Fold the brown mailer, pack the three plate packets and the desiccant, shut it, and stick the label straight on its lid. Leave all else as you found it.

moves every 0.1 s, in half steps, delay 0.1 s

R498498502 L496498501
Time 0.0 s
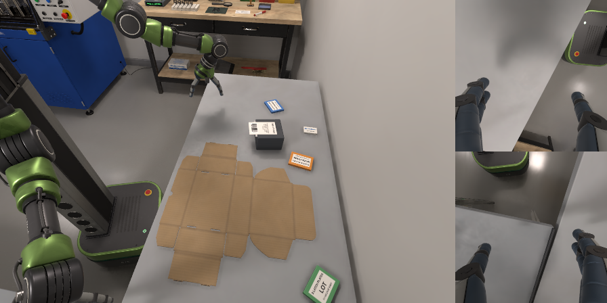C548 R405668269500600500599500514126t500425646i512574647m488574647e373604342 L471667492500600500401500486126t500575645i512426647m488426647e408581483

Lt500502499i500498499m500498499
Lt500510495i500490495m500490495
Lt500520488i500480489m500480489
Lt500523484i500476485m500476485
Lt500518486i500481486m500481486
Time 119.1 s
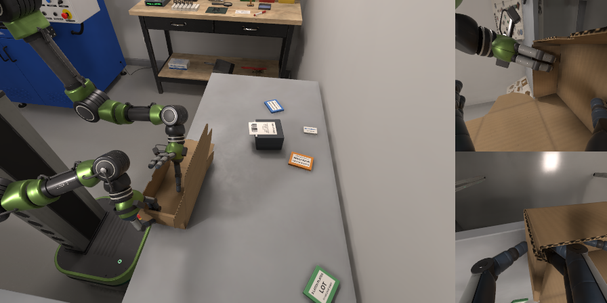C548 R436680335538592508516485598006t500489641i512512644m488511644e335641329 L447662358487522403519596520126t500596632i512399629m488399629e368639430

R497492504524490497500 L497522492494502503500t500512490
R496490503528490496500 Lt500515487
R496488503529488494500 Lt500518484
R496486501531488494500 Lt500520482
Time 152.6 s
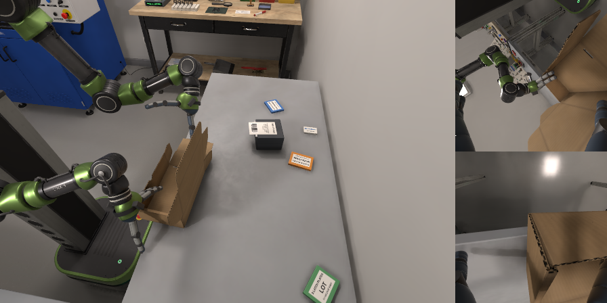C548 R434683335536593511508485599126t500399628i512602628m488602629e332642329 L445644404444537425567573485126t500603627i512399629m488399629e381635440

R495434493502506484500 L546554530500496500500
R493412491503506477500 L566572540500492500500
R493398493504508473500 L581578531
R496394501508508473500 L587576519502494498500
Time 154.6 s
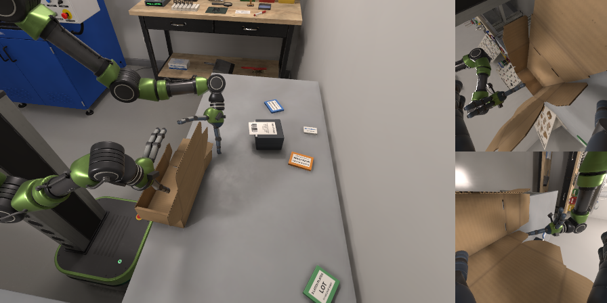C548 R447648368534547582497414551126t500399629i512602628m488602629e349639329 L469664408448537423568573489126t500603627i512399629m488399629e400624443

R507542495544492494500
R505548495538494495500
R501556496528496496500
R500560498
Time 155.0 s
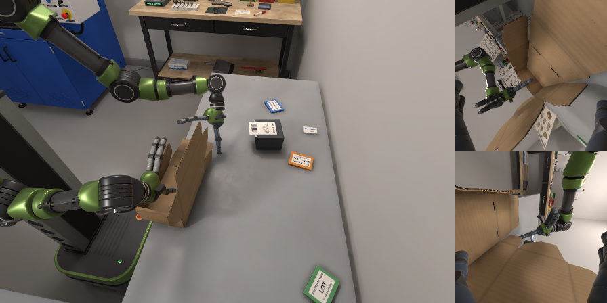C548 R449654368531525592493405529126t500399629i512602628m488602629e346640327 L469664408448537423568573489126t500603627i512399629m488399629e400624443

R498558498
R498550498 L495500495
R498538498 L491504481
R498530500t500496497 L485510462
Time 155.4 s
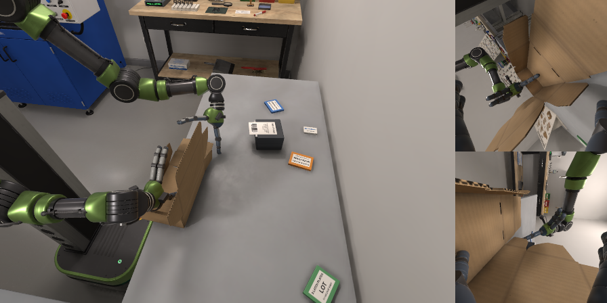C548 R449662368530521593491403524126t500402630i512602628m488602629e345640326 L469664408448537423568572489126t500603627i512399629m488399629e400624443

R498526502 L476518445
Rt500489491 L468520440
Rt500486488 L450516460
R499518508t500483486 L435508484
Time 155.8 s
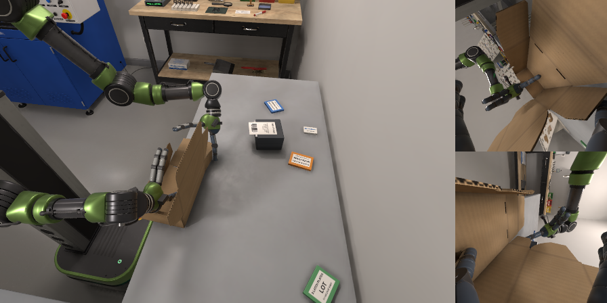C548 R449663367531523592492404527126t500408635i512602628m488602629e345640326 L465667399448537423568572489126t500603627i512399629m488399629e397626440

Rt500481483 L421500499
Rt500479481 L413496496
Rt500479479 L414496477
Rt500478478 L423496456
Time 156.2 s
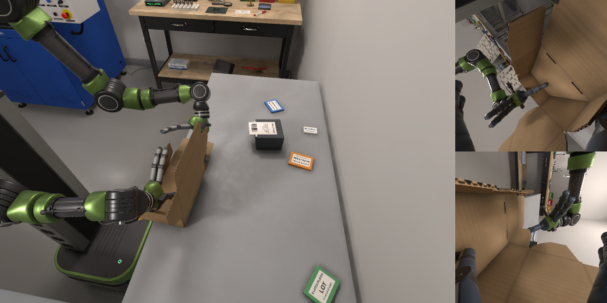C548 R449663367531524592492404528126t500406635i512602628m488602629e345640326 L453667398448537423569572489126t500604626i512399629m488399629e386633439

Rt500478476 L443498435t500498501
Rt500477475 L463498420
Rt500477473 L488500413t500497502
L509502414
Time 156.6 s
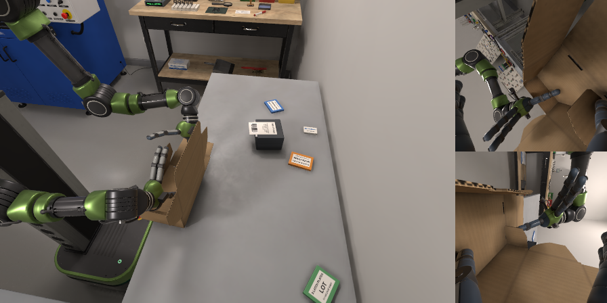C548 R449662368531523592492404527126t500403633i512602628m488602629e345640327 L443666389448537423568572489126t500601628i512399629m488399629e375637436

Rt500478475 L525504428
Rt500480477 L533504445t500503497
Rt500481478 L525504464t500504497
Rt500481479 L520502481t500505496
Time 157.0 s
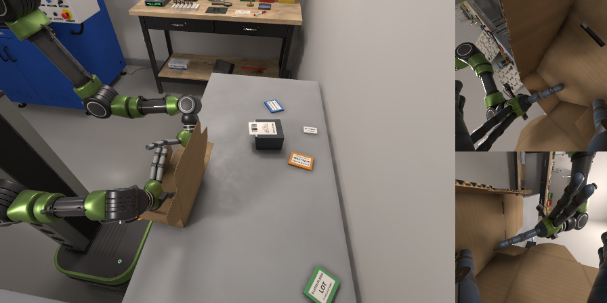C548 R449662368531523592491404527126t500403632i512602628m488602629e345640327 L446667378448537423568573489126t500599629i512399629m488399629e378636433

Rt500482479
Rt500483480 L506500497t500503497
Rt500484481
Rt500485482 L502500500
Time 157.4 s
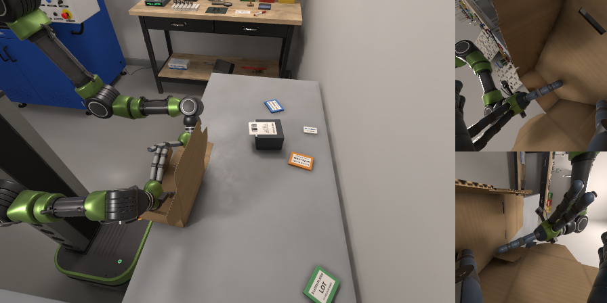C548 R449662368531523592492404527126t500404633i512602628m488602629e345640326 L448667376448537423568573489126t500603627i512399629m488399629e380635432

Rt500486483 L497500506
Rt500486484 L490500515
Rt500485483 L479500537
L471498556
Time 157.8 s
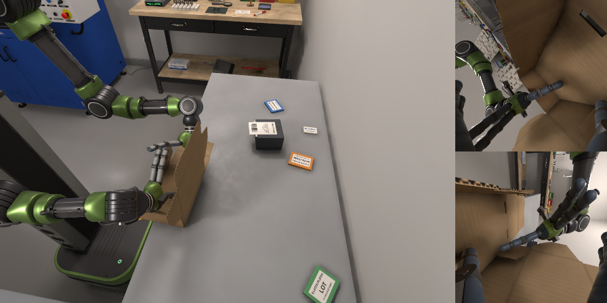C548 R449663367531524592492404527126t500407636i512602628m488602629e345640326 L447667377448537423568572489126t500602627i512399629m488399629e379636432

L475498570t500504497
Rt500483484 L484498575
Rt500480482 L496498573
Rt500477478 L500496573t500498501
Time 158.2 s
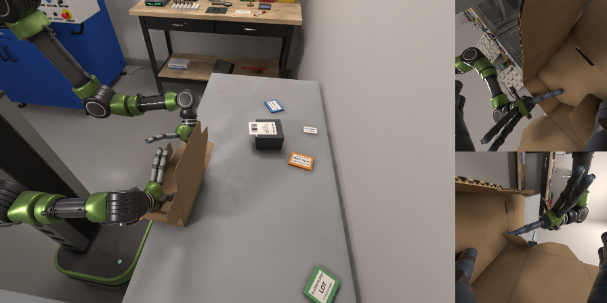C548 R449663367531523592492404527126t500408636i512602628m488602629e345640326 L443666387448537423568572489126t500606624i512399629m488399629e374637435

L491494580t500497502
Rt500480479 L470490589500500500500
Rt500482480 L442490595504496499500
Rt500484482 L422492593506494497500
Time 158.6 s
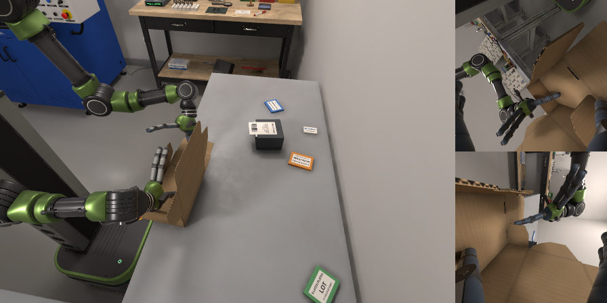C548 R449663368531523592492404527126t500407636i512602628m488602629e345640326 L441665400449537423568572489126t500601628i512399629m488399629e373638438

Rt500484482 L407496587508492497500
Rt500484482 L399500574508492497500
Rt500484482 L398504550508494499500
L404508521
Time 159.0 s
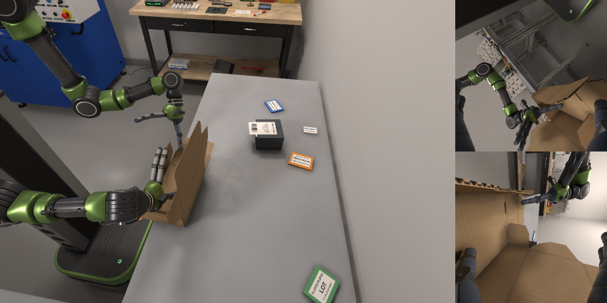C548 R449663368531523592491404527126t500407635i512602628m488602629e345640326 L426665414453541422570571495126t500601628i512399629m488399629e360641439

Rt500483483 L425514482
Rt500479481 L451518450
Rt500477479 L488516441
Rt500479477 L523512446
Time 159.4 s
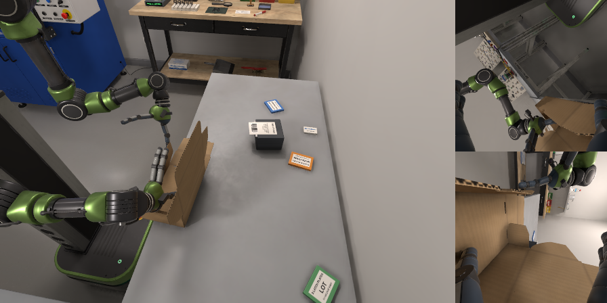C548 R449663368531523592491404526126t500407636i512602628m488602629e345640326 L415667411454543422570571497126t500601628i512399629m488399629e346642436

Rt500481479 L557506458
Rt500483481 L572502466500502500500
Rt500485482 L559500476
Rt500485482 L536498485
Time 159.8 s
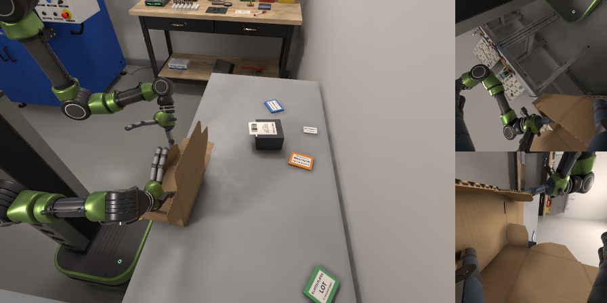C548 R449663368531523592491404527126t500408636i512602628m488602629e345640326 L422668405453542423570571497126t500600629i512399629m488399629e350642437

Rt500484482 Lt500504497
Rt500484482
Rt500483482 Lt500503497
Rt500483484 Lt500502498
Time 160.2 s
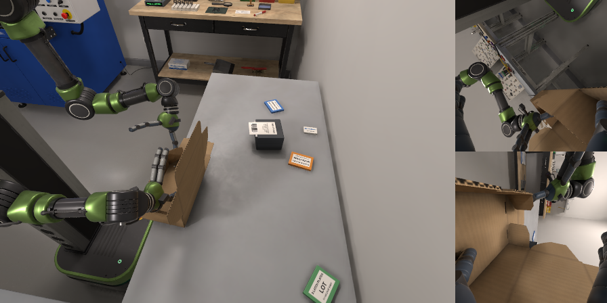C548 R449664367531523592491404527126t500410634i512602628m488602629e345640326 L425667404453542423570571497126t500604626i512399629m488399629e354641437

Rt500479481
Rt500478479
Rt500477477 L502504502t500501499
hold
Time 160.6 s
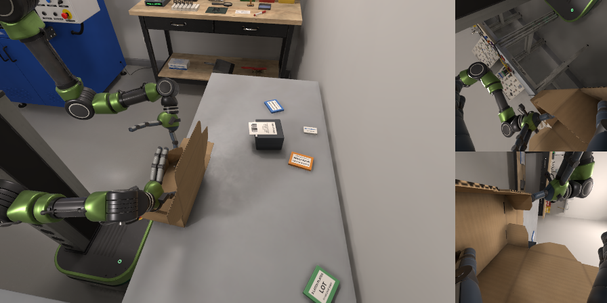C548 R449663368531522592491404526126t500405635i512602628m488602629e345640326 L425667404453543423570571497126t500604626i512399629m488399629e354641437

Rt500481478 L506504499
Rt500482480
Rt500484482
Rt500485483
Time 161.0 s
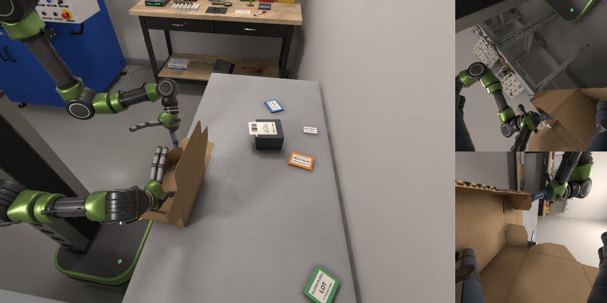C548 R449663368531522592491404526126t500405634i512602628m488602629e345640326 L425668404453543423570571497126t500604626i512399629m488399629e355641437

Rt500485483 Lt500501500
Rt500484482
Rt500483481 L502500500t500499500
Rt500483482 L514500482500504500500
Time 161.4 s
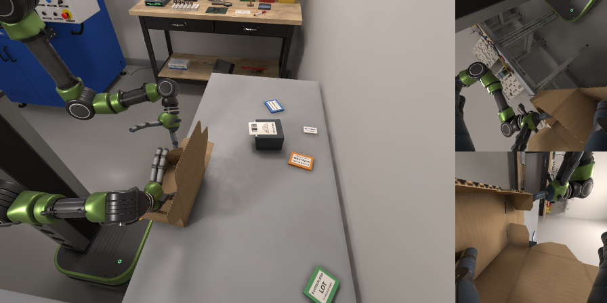C548 R449663367531523592491404527126t500408635i512602628m488602629e345640326 L425668404453543423570571497126t500604626i512399629m488399629e355641437

Rt500482483 L529498460502510500500t500499500
Rt500481481 L530498437502516500500
Rt500481479 L522498424504520497500
Rt500483481 L498500424504522497500t500503497
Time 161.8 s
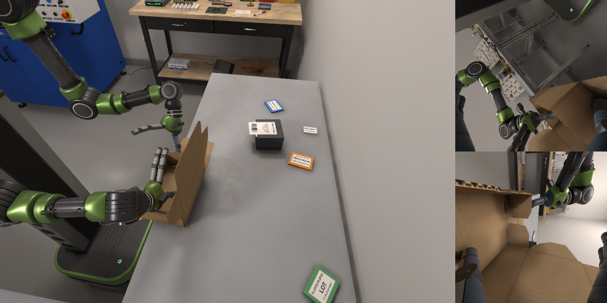C548 R449663368531523592491404527126t500408636i512602628m488602629e345640326 L429667398449543426570571494126t500600629i512399629m488399629e359641437

Rt500484482 L476502427504522497500t500504497
L456504439502518500500t500504496
L447504455502514500500t500504497
Rt500482483 L452502470t500502498
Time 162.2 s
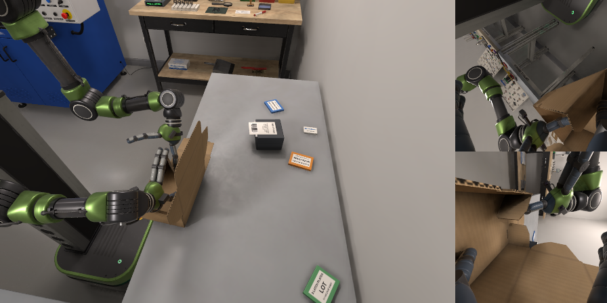C548 R449664367531523592492404527126t500409634i512602628m488602629e345640326 L425668387442546433570571488126t500603627i512399629m488399629e361640435

Rt500478481 L463500483
Rt500477478
Rt500478477 L492502497498502500500t500499500
Rt500481479 L498502498
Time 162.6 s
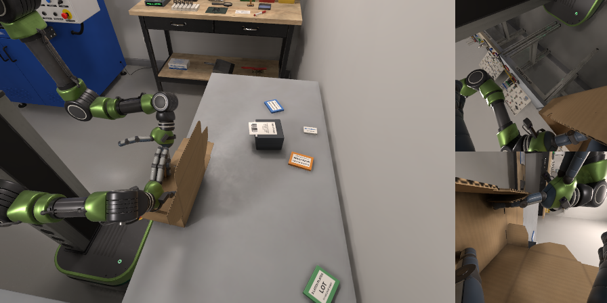C548 R449663368531522592491404526126t500406635i512602628m488602629e345640326 L419668384440546435569571486126t500604626i512399629m488399629e357641435

Rt500483481 Lt500501499
Rt500485482 L502502500t500504497
Rt500485482 L506500501t500504496
Rt500484482 L519500509500498500500
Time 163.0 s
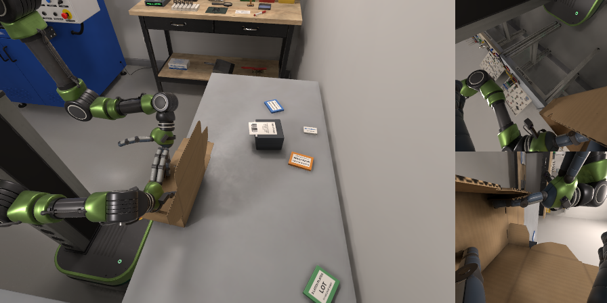C548 R449663367531523592491404527126t500409637i512602628m488602629e345640326 L419668384440546435569571485126t500604626i512399629m488399629e356641435

Rt500483481 L537498519498494500500
Rt500482482 L551498532498490500500
Rt500481483 L554496543498486502500t500505496
Rt500478479 L545498550498484502500
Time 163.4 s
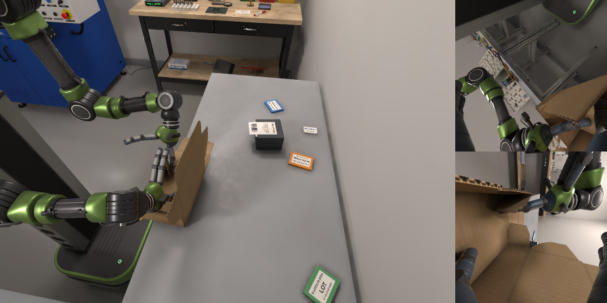C548 R449663367531523592491404527126t500409636i512602628m488602629e345640326 L425668387442545432570571487126t500601629i512399629m488399629e360641435

Rt500478477 L534500554498484502500t500503498
Rt500481480 L521500548498486500500t500499501
Rt500483481 L511500537498490500500t500498502
Rt500484482 L505500524
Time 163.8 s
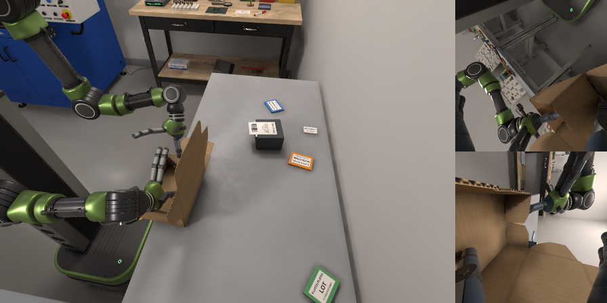C548 R449663368531523592491404527126t500408636i512602628m488602629e345640326 L430667395447544427570571492126t500604626i512399629m488399629e362640436

Rt500484482
Rt500483481
Rt500483482
Rt500482484
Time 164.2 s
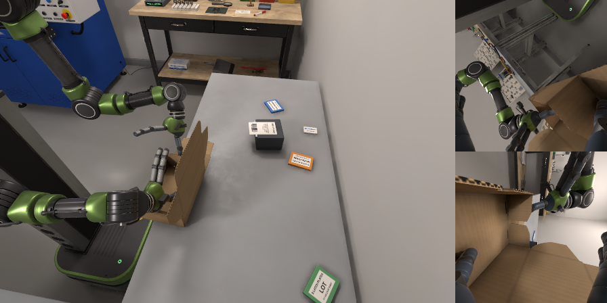C548 R449664367531523592491404527126t500410635i512602628m488602629e345640326 L431667397448543426570571493126t500604627i512399629m488399629e362640437

Rt500480482
Rt500478479
Rt500476476
hold
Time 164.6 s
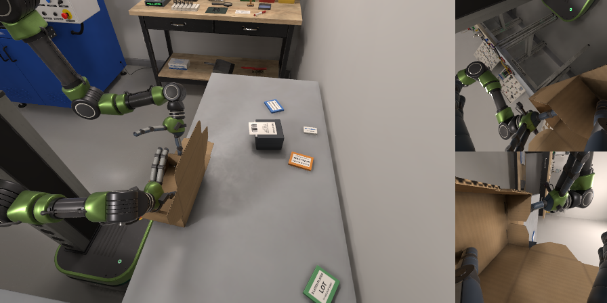C548 R449663368531522592491404526126t500407636i512602628m488602629e345640326 L430667397448543426570571493126t500604627i512399629m488399629e362640437

Rt500479477 L504500499498498502500
Rt500481479 L512496496497490504500
Rt500483481 L522490495495482509500
Rt500484482 L533482493492472515500
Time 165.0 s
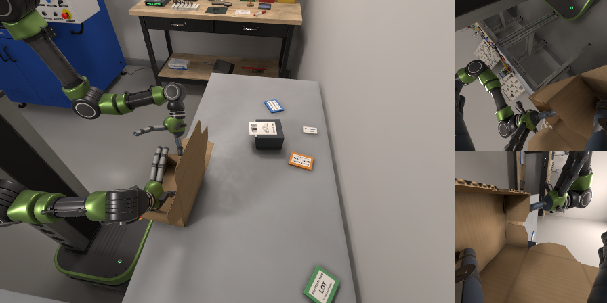C548 R449663368531522592491404526126t500405635i512602628m488602629e345640326 L431667397450542425569572494126t500604627i512399629m488399629e362640437

Rt500486483 L544478494489466520500
Rt500484482 L550476495485462522500
Rt500483481 L552474497485462524500
Rt500483482 L552476499485462524500
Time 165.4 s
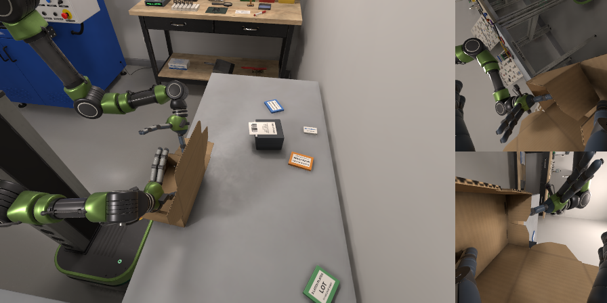C548 R449663367531523592491404526126t500408636i512602628m488602629e345640326 L438663395460532414562578501126t500604627i512399629m488399629e363640437

Rt500484482 L555476501483460524500
L555480501483460524500
L557480502483460524500
Rt500480482 L555480507483462524500
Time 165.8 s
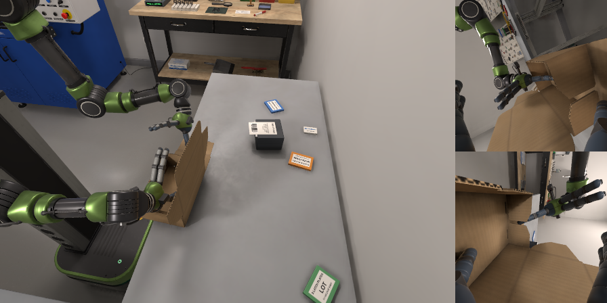C548 R449664367531523592491404527126t500410635i512602628m488602629e345640326 L447659395476520405550586506126t500604627i512399629m488399629e366640438

Rt500477480 L556480511481462525500
Rt500476477 L556484513481464525500
L558488514481464527500
Rt500480478 L559488516481464527500
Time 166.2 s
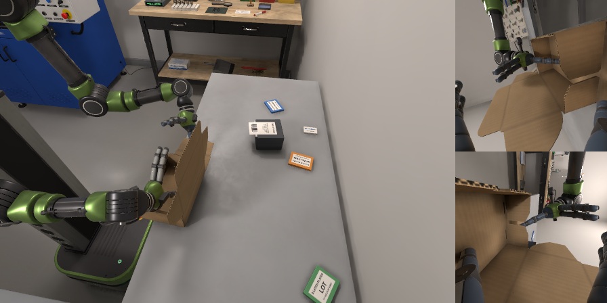C548 R449663368531522592491404526126t500406635i512602628m488602629e345640326 L456656397494508401537593506126t500604627i512399629m488399629e368639439

Rt500482480 L559490518481462527500
Rt500484481 L559492520481462525500
Rt500485483 L558494525479464525500
Rt500485483 L558496526479464525500
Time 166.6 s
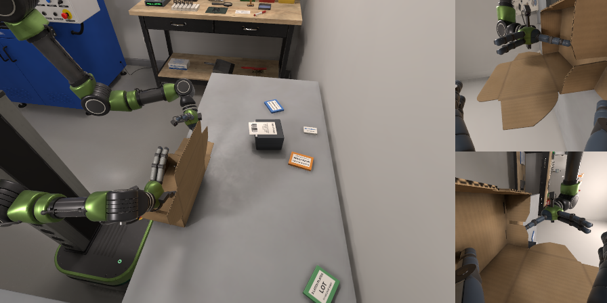C548 R449663368531522592491404526126t500406635i512602628m488602629e345640326 L466654400514499401522598502126t500604627i512399629m488399629e369639440

L556498529479464527500
L555500531479464527500
Rt500482483 L553502535479464527500
Rt500478481 L551504537477464525500
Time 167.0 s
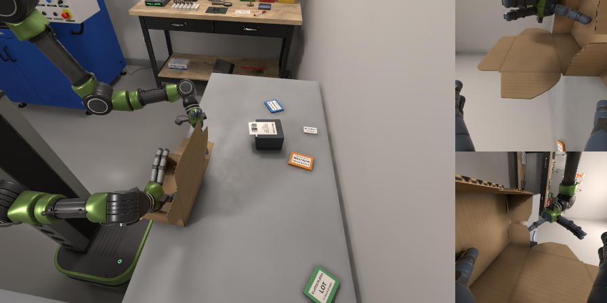C548 R449664367531523592491404527126t500411635i512602628m488602629e345640326 L475654404533491406508599493126t500604627i512399629m488399629e371638441

R495512505t500477478 L550506540477466525500
R497510504t500478477 L550512542477466525500
R496508501t500481479 L548514542479466525500
R496506499t500483481 L544518541479466525500
